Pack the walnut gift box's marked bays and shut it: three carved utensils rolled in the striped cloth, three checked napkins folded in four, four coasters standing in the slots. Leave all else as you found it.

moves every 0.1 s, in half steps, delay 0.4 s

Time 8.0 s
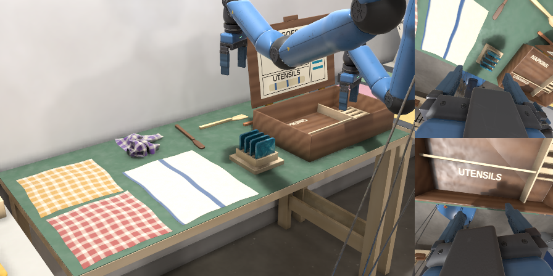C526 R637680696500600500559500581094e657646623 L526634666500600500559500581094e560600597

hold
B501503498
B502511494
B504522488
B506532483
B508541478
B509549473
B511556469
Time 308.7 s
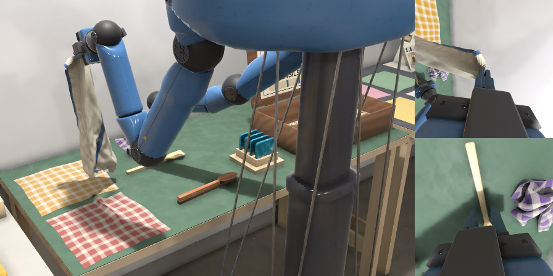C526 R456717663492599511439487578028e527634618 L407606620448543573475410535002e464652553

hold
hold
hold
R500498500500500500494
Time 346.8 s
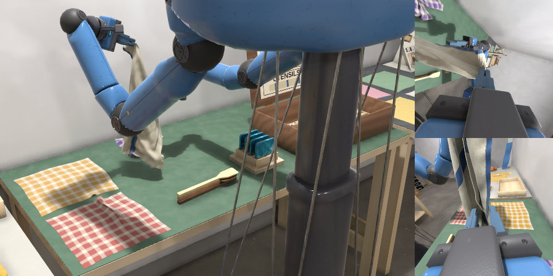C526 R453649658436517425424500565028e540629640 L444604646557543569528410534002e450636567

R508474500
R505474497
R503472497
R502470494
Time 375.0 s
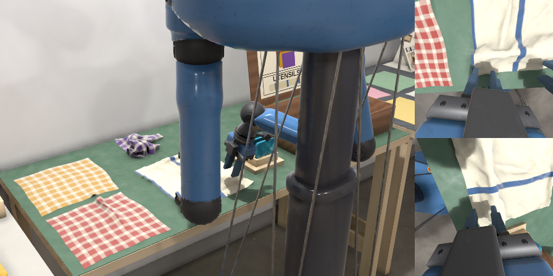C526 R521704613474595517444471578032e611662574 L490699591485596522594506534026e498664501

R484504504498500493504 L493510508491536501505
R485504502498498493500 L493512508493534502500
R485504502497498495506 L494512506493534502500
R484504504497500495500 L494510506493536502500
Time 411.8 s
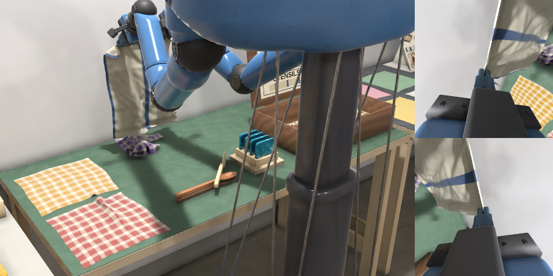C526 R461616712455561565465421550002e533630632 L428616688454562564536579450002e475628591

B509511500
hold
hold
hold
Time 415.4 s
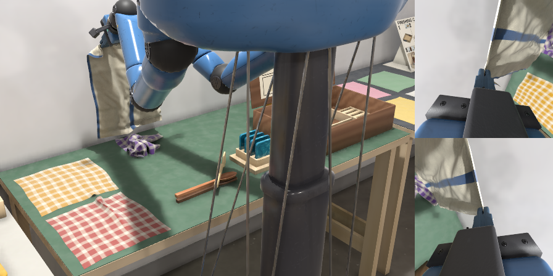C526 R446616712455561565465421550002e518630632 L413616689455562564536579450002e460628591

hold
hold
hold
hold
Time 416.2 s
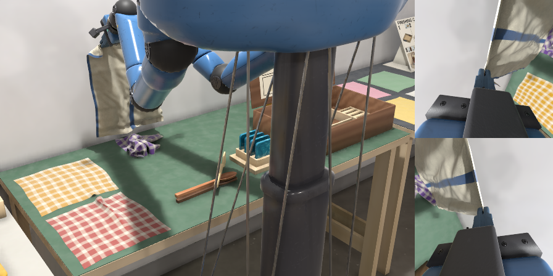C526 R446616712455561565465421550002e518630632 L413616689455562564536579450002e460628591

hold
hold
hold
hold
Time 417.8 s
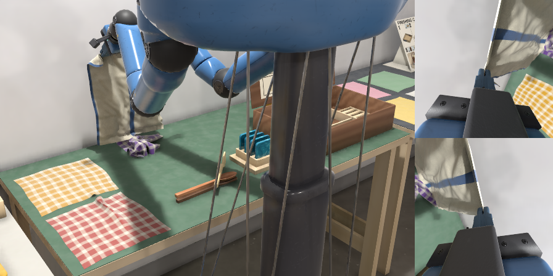C526 R445626713455562564464422551002e520633631 L412626690455562564536578449002e461631589

R523546467495500496500 L523546467495500496500
R526542464495500496500 L526542464495500496500
R526540462495500496500 L528540463495500496500
R528538463495500496500 L529540461495500496500
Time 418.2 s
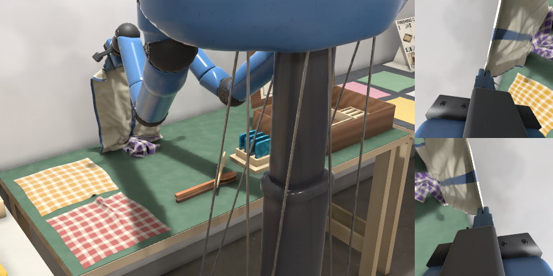C526 R448638709457566561462425554002e524639627 L415638686457566561538575446002e462637584

R528538463495500496500 L527538460495500496500
R529540461495500496500 L526538462495500496500
R529540461495500496500 L526540462495500496500
R526540462495500496500 L528540463495500496500
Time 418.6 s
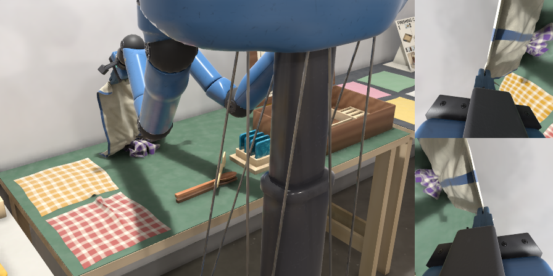C526 R454648701459570559460428557002e529646621 L421648678458570559540572443002e466644578

R526540462495500496500 L529540461495500496500
R529540461495500496500 L529540461495500496500
R529540461495500496500 L527540460495500496500
R529538461495500494500 L527538460493500496500
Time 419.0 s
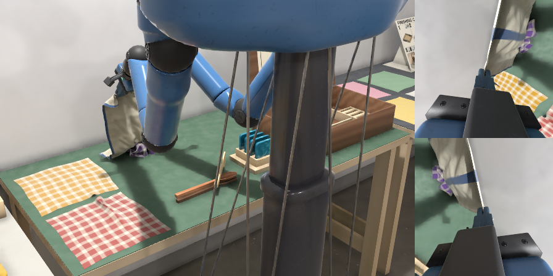C526 R460657693460573556458432560002e535652615 L427657669461573556542568441002e469651570

R529538461495500494500 L529538461493500496500
R529540461493500496500 L529540461495500496500
R529540461493500496500 L529540461495500496500
R529538461495500496500 L527538460493500496500
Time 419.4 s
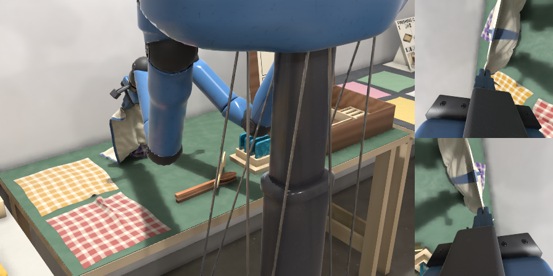C526 R466666684462576553456435562002e542657608 L433666661463576553544565438002e473656561

R527538460495500496500 L527538460493500496500
R527538460493500496500 L529540461493500496500
R529538461494500494500 L529540461493500496500
R529538461494500494500 L529538461493500496500
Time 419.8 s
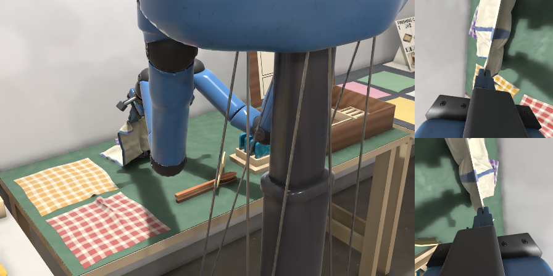C526 R472675675465579550454439565002e549661602 L440675652465579550546561435002e476660553

R529538459493500496500 L529536459494500494500
R530538457493500496500 L529536459494500494500
R532536458493500496500 L529536459493500496500
R531534459493500496500 L530536457493500496500
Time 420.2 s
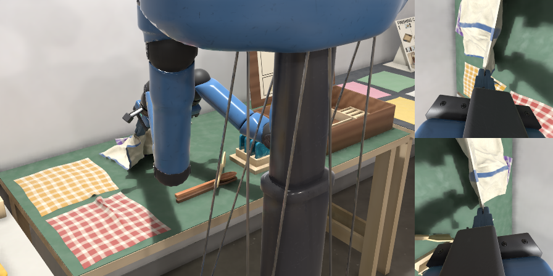C526 R478683666468583546452444568002e556664595 L446683643467583546548556432002e479663544

R529534459494500494500 L530534457494500494500
R529536459494500494500 L529534459494500494500
R529538459491500495500 L529538461493500496500
R529540461491500495500 L528540463491500495500
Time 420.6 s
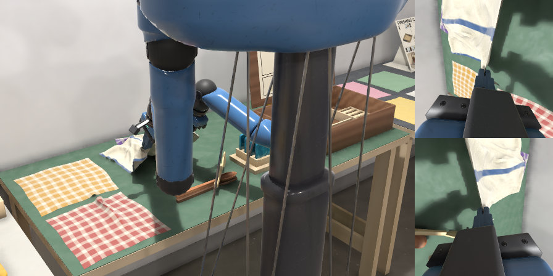C526 R485691657470586542451449570002e564665589 L452691634470586541550551430002e481665536

R526544464490500493500 L526544464490500493500
R523548467488500490500 L523548467488500490500
R518552474486500490500 L518552474486500490500
R515554479486500490500 L515554479485500489500
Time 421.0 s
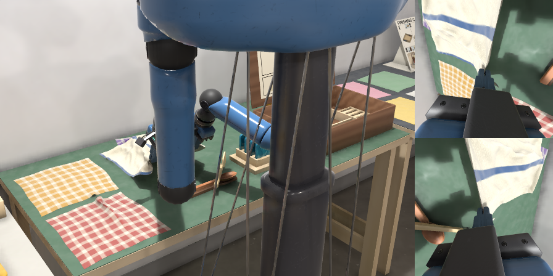C526 R491700648474589537449455573002e571666584 L459700625474589537551545427002e483666527

R510550486486500491500 L510552486486500490500
R507544492486500491500 L507544492488500492500
R503530497492500493500 L504530495492500493500
R501518498495500496500 L501518498495500496500
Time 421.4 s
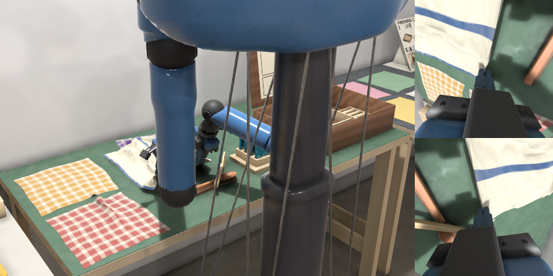C526 R496711641480594528446465577002e575666582 L463711618480594528554535423002e483666523

R501508498 L501508498
hold
hold
L500500500
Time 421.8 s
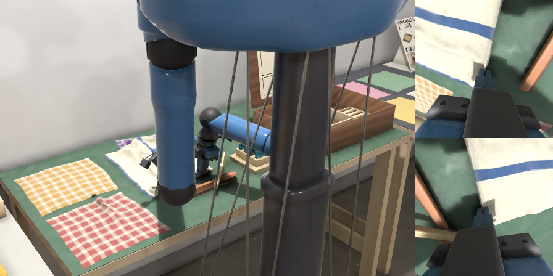C526 R497719640485597521444475579002e573666583 L465719617485597521556525421002e483666525

R500500500
hold
hold
R498500499 L498500499
hold
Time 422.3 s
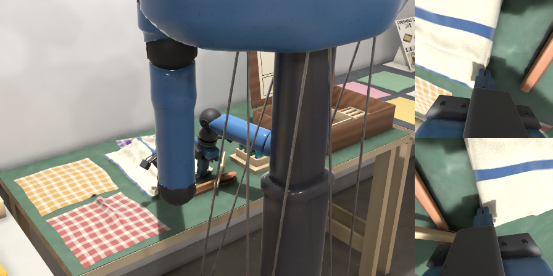C526 R497720639486597520444475579002e572666583 L465720616485597520556525421002e483666525

hold
L500498500
hold
R500498500500500500522 L501500498500500500521
R501498498 L501500498
R503498497 L503498497
R504498495 L504496495
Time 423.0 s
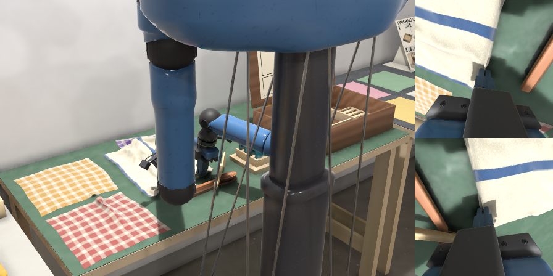C526 R497720639486597520444475579002e572666583 L464720616486597520556525421002e483666525

R504498495 L504498493
R506498494 L504498495
R506498494 L503496497
L503496497
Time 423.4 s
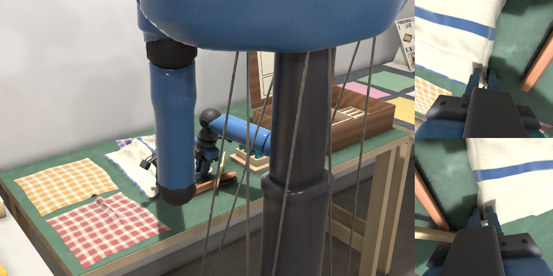C526 R497720639486597520444475579024e572666583 L465720616486597520556525421023e483666525

R501496498 L503496497
R501492496 L503492499
R503484497 L503484497
R504474495 L504474495
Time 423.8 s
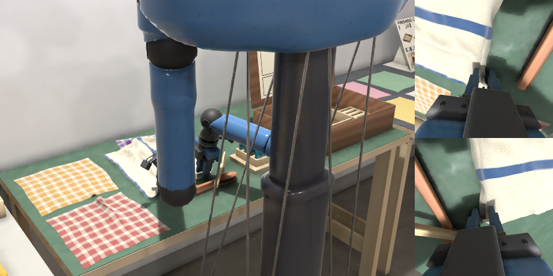C526 R498719638486597520444475579024e574666582 L466719615485597520556525421023e483666524

R504464493 L504466493
R505458491 L505460491
R506458494 L505458491
R506462494 L504462493
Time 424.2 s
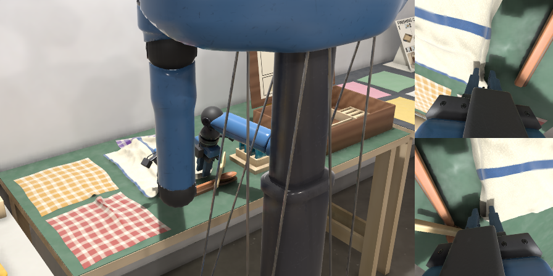C526 R499717637486597520444475579024e574666582 L466717614486597520556525421023e483666523

R504472495 L504472495
R501482496 L503482497
R501490498 L503490499
hold
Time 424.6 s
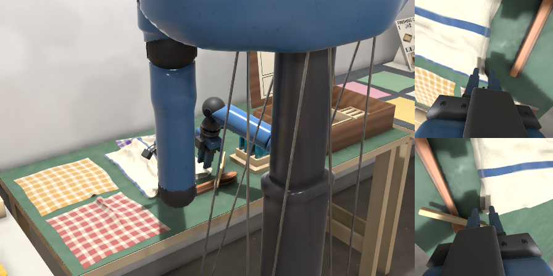C526 R500708636485597520444475579024e575666582 L467708612485597520556525421023e483666522

L500498500
hold
hold
R502498501498496499500 L496498499
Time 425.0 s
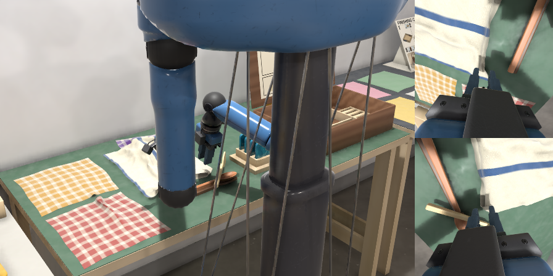C526 R500704635486597520444475579024e575666582 L468704612486597520556525421023e483666523

R506500502499492497500 L491498495498500499500
R510500503497488495500 L484496491
R513502504495484494503 L474494488499500497503
R517502505495478494500 L469492484
R521502506495474494504 L465490483498500499500
